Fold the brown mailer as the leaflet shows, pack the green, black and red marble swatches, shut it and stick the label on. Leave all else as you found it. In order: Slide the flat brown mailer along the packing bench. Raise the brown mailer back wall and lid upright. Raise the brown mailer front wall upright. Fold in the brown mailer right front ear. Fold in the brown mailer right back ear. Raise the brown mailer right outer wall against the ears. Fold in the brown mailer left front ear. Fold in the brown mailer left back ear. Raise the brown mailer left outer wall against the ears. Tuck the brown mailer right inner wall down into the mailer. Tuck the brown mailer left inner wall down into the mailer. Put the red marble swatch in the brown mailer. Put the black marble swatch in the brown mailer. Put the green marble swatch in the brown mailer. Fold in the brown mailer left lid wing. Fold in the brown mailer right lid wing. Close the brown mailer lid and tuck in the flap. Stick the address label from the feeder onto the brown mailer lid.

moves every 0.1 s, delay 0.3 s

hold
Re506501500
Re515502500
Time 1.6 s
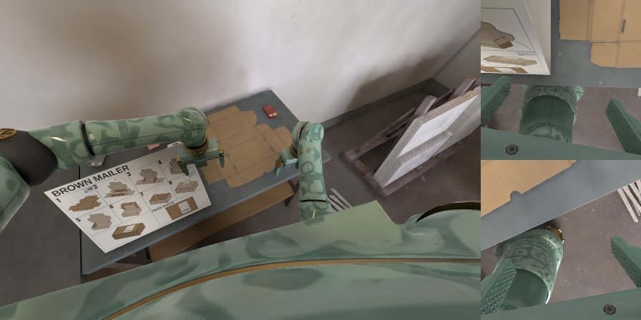C558 R553660335501600500597499525110e549613263 L471638324500600500597500525110e414561287 E485558

Re519502500
R501499499
L500499499
hold
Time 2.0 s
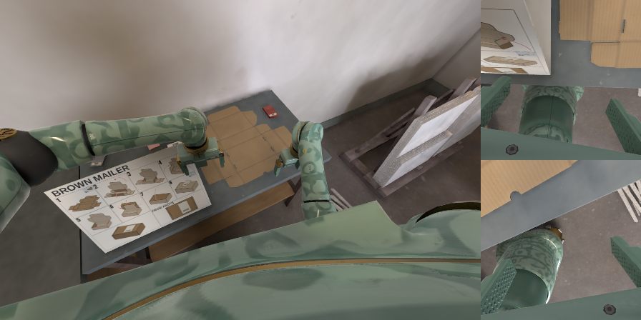C558 R553660335501600500597499525110e554613263 L471638325500600500597500525110e414561287 E485558

hold
hold
hold
B500499500
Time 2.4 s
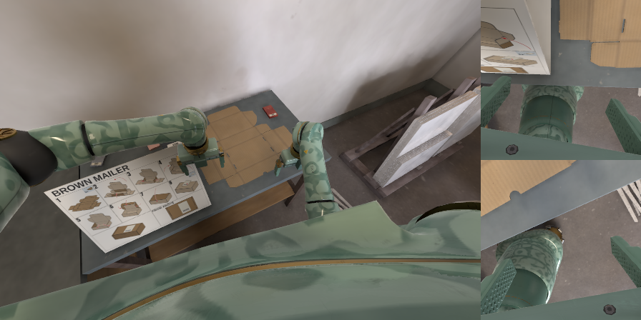C558 R553660335501600500597499525110e555613263 L471638324500600500597500525110e414561287 E485558

B499495501
R500500500 B497491503
B496486504
B495482505
B494477507
B493473508
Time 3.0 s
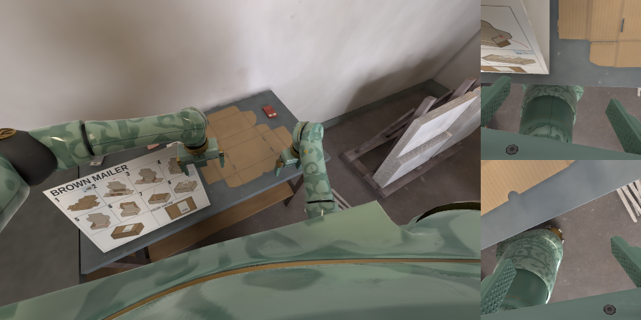C558 R553660335501600500597499525110e556613263 L472638324500600500597500525110e415561287 E485558

B492470508
B491466509
B490463511
B489460512
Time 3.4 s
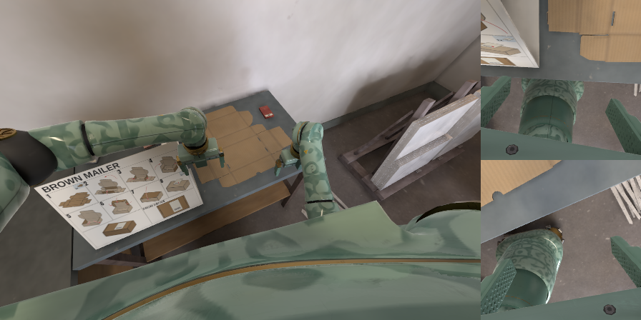C558 R553660335501600500597499525110e557613263 L472638324500600500597500525110e416561287 E485558

B489459512
B489457512
B488455512
B488453513
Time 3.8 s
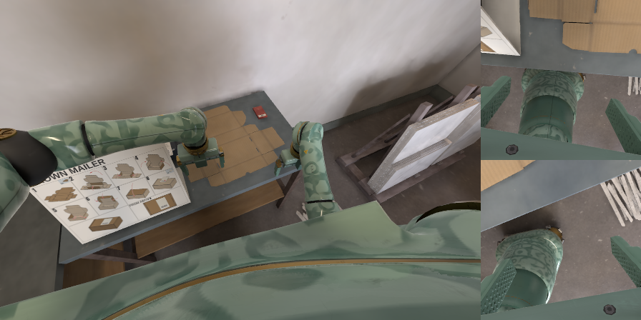C558 R553660335501600500597499525110e554613263 L471638324500600500597500525110e414561287 E485558

B488454513
B488454513
B488454513
B488455513
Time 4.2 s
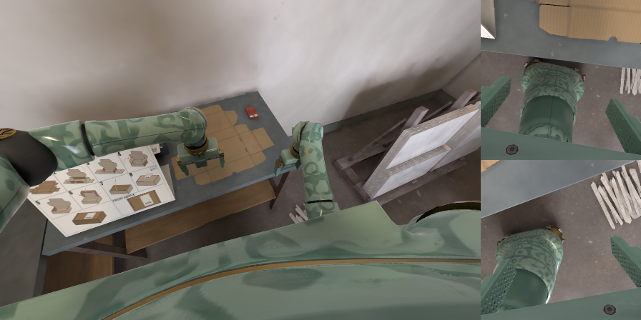C558 R553660335501600500597499525110e557613264 L471638324500600500597500525110e416561287 E485558

B488457512
B489458512
B490460511
B490463510
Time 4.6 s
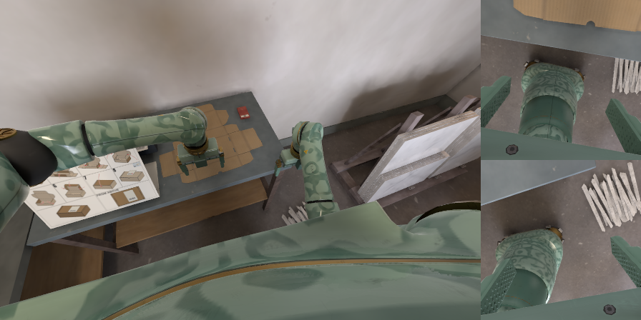C558 R553660335501600500597499525110e557613264 L471638324500600500597500525110e416561287 E485558

B491467509
B492470509
B493473508
B494477507
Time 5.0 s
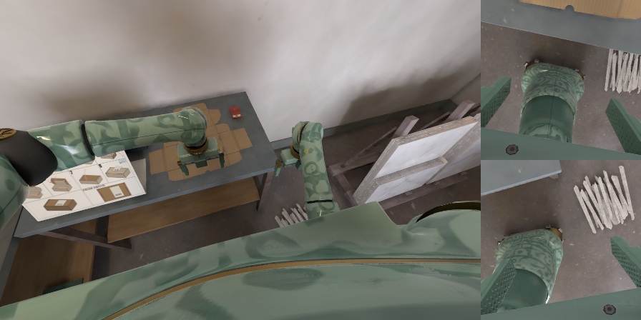C558 R553660335501600500597499525110e556613263 L471638324500600500597500525110e415561287 E485558

B495482505
B496486504
B497490503
B498495501
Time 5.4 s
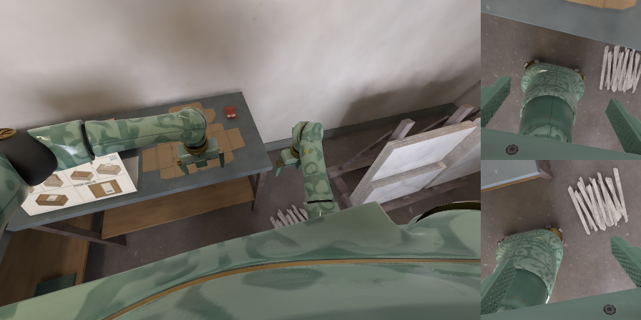C558 R552660335501600500597499525110e555613263 L471638324500600500597500525110e414561287 E485558

hold
hold
hold
hold
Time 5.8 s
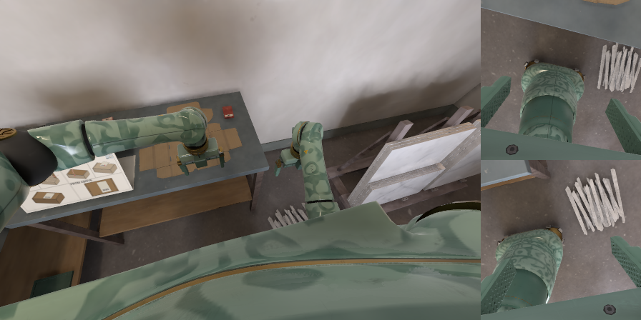C558 R553660335501600500597499525110e554613263 L471638324500600500597500525110e413561287 E485558

hold
hold
R500499501501499499500
R501498506502497497500
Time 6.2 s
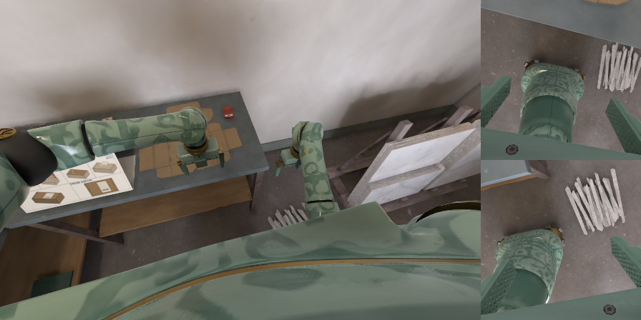C558 R553660335501600500597499525110e554613263 L471638324500600500597500525110e414561287 E485558

R503497513504494495500
R505494520506490492500
R505490527508486489500
R505486535511483486500
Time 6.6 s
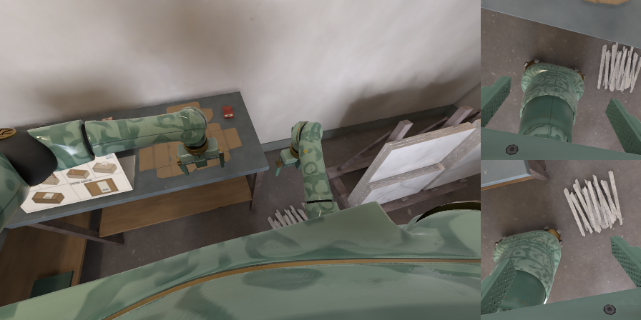C558 R553660337504600502596496528110e554613265 L471638324500600500597500525110e414561287 E485558

R505481541513480483500
R503473549515477480500e494495516
R499464556516474477500e492493519
R494455560518472473500e494492521
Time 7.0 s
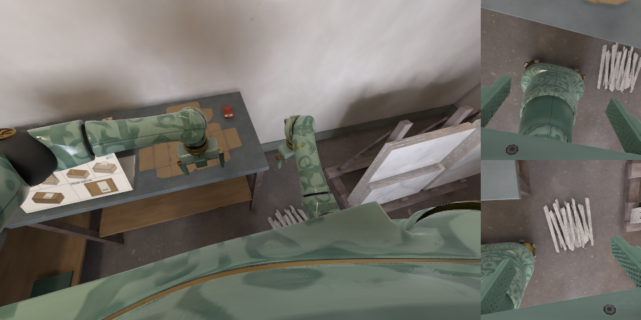C558 R555655350520596518584474547110e554612271 L471638324500600500597500525110e414561287 E485558

R488444563520470469500e496491522
R478433565521468465500e495489523
R466422563522467461500e495487525
R454414557523467458500e495486525
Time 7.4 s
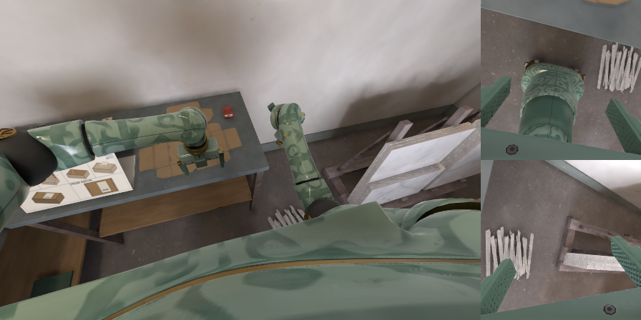C558 R555641372537580547550440562110e552609277 L471638324500600500597500525110e414561287 E485558

R441410548524467455500e496485525
R428408537526467451500e497483525
R417412523527469448500e497481524
R407420508528470445500e497479524
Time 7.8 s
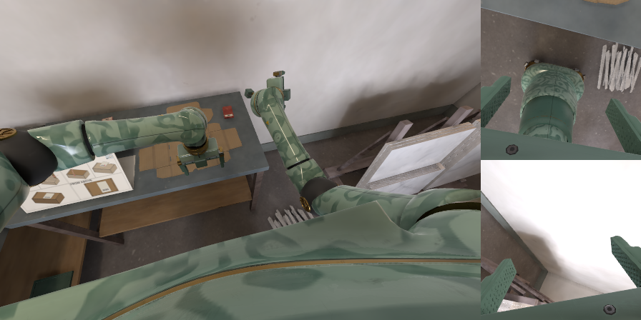C558 R537603402535528589466415540110e549601292 L471638324500600500597500525110e414561287 E485558

R402435494529472443500e498479523
R401452483530473442500e499477524
R406473475530476441500e500476523
R416493470530478441500e500475521
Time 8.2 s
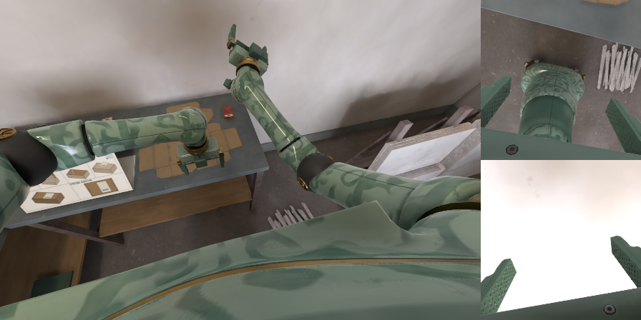C558 R499567411491477597407467483110e546592302 L471638324500600500597500525110e414561287 E485558

R429512470530479441500e500474520
R445528473530480441500e501474519
R464541480528483442500e501474517
R483547488527485444500e501474515
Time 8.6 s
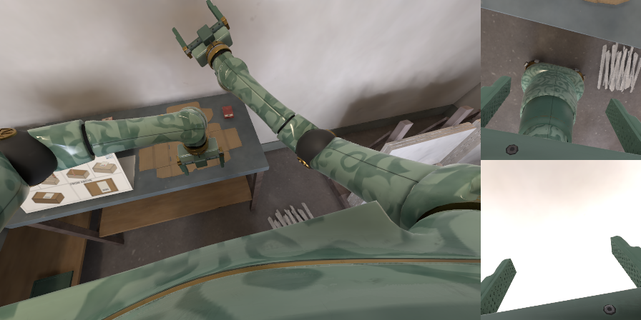C558 R460559401434474571432561459110e545581312 L471638324500600500597500525110e414561287 E485558

R501548497524486446500e501474514
R517547505521488449500e501475512
R530541512519490451500e500476510
R539532517517492455500
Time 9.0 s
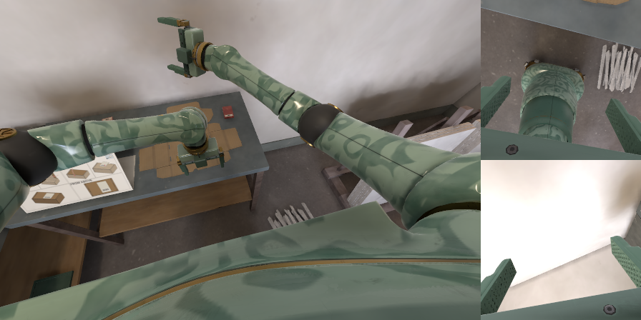C558 R446577394414518548515598489110e546570318 L471638324500600500597500525110e414561287 E485558

R545524519514494459500
R547516520511496463500
R546509519509498466500
R541503516508499472500
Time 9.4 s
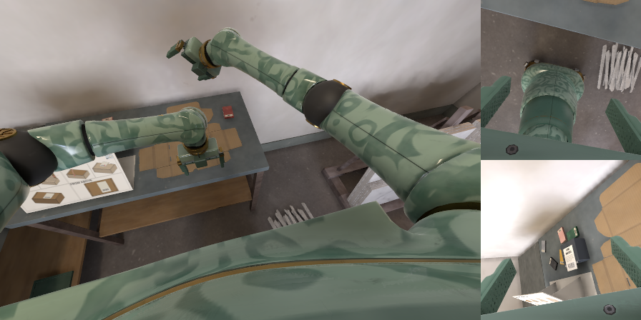C558 R461594400437561549575563520110e546561322 L471638324500600500597500525110e414561287 E485558

R536499513506499477500
R529497510504500482500
R521496507503500487500
R513498504501500492500
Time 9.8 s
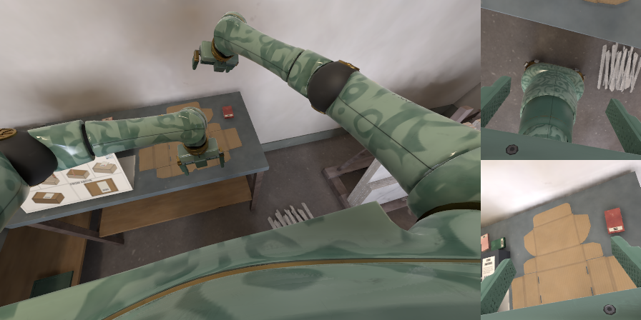C558 R480598408469576556594517529110e547555324 L471638324500600500597500525110e414561287 E485558

hold
hold
hold
hold
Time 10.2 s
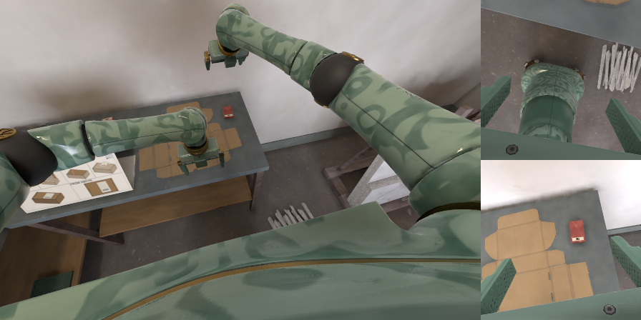C558 R488597411481579559595500530110e547553324 L471638324500600500597500525110e414561287 E485558

hold
hold
R500499498
hold
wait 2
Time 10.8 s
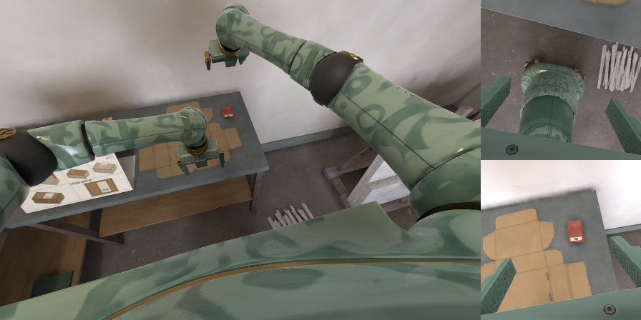C558 R488597410482579559596500530110e547553324 L471638324500600500597500525110e414561287 E485558

L482492512504500501460
L465484525508499502460
R499499500 L459482529509499503460
L458482529509499503460
L459482529509499503460
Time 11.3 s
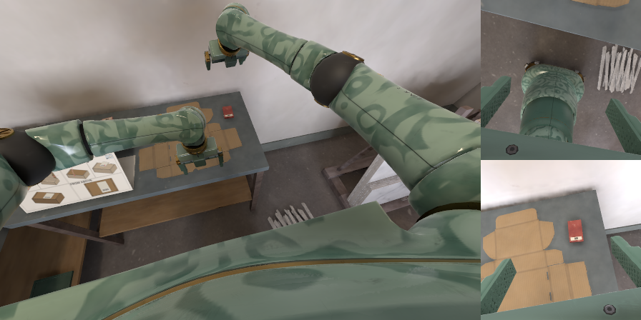C558 R488597410482579559596500530110e546553324 L468637327499600503597500525105e411560287 E485558

L459481529510500503462
L459481529510500503500
L459482529509499503500
L459482528509499503500
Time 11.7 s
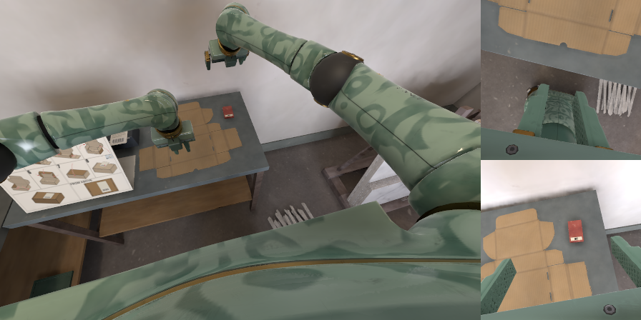C558 R488597410482579559596500530110e546553324 L448628342495598518596500526014e400554282 E485558

L459481528509499503500
L460481528509499503500
L460481529510499503500
L460481529510499503500
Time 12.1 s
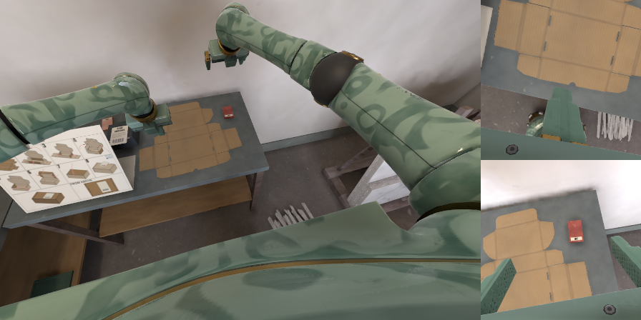C558 R488597410482579559596500530110e547553324 L432621353491595530596500527000e396552280 E485558

L459481528510499503500
L459481528510499503500
L459481528510500503500
L461481528509500503500e505495505
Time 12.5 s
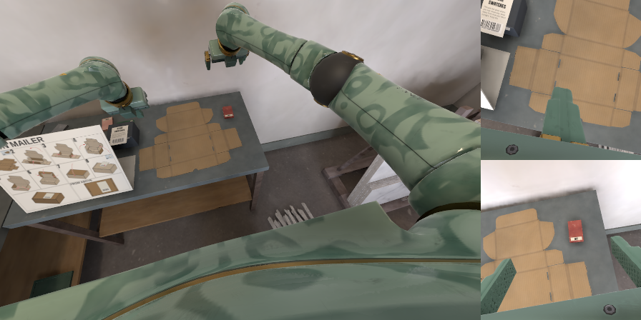C558 R488597410482579559596500530110e547553324 L412612368486589544596500529000e393550278 E485558

L463482526509499503500e507494507
L478488516
L494496504
L500499500501500500500
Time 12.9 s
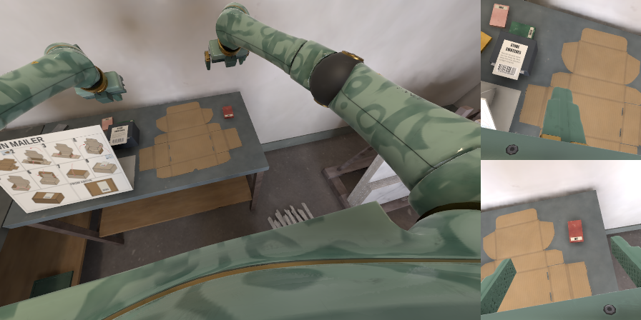C558 R488597410482579559596500530110e547553324 L396604379483582555596500529000e394549279 E485558

hold
hold
hold
hold
